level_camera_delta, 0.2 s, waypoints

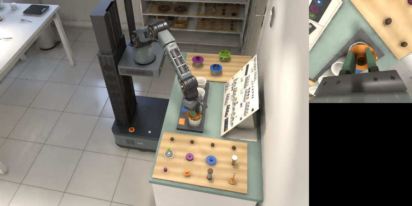R 136 1150 981, 17 96 -20, -73 -1 -69, 29. Base. Camera 1268, -6 73 68, 100 8 0

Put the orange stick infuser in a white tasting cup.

R506509498500500500494 B500500500
